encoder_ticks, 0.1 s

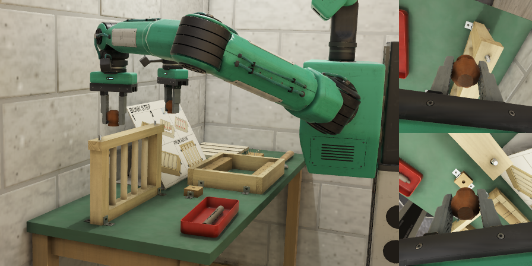R joints 100 22 -81 96 -78 101 -151, 551 -32 280, -1 0 -100, 74 -67 -1, 34. L joints 119 47 -110 94 110 -91 133, 610 288 280, -1 -1 -100, 100 0 -1, 33. Torso joints 585. Camera 69 1591 475, 23 -96 -16, -97 -24 3
3189,2297,1122,3143,1155,3200,326,34,3406,2581,794,3114,3299,1018,3566,33,585

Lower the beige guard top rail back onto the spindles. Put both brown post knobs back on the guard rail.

3184,2283,1111,3057,1128,3203,271,0,3381,2544,799,3044,3291,1024,3534,0,585
